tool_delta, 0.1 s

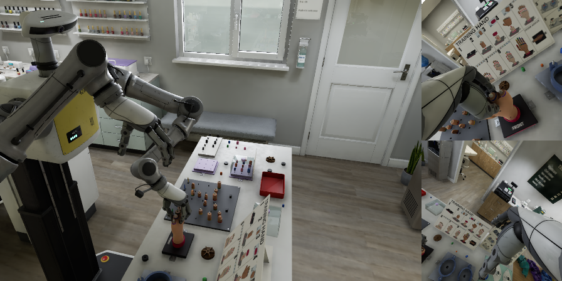R -154 379 607, 0 100 0, 97 0 -24, 104, tips 9 -10 133, 25 112 135, 7 113 135, -11 113 131. L -119 810 830, 2 100 1, -98 2 19, 17, tips 16 -33 134, 26 -65 136, 7 -66 135, -11 -46 60. Base. Camera 951, 1 49 87, 100 -1 0

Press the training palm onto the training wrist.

R500499500500500500500 L500500497500500500485t502481494i498510497m499509496r500501501 B500500500
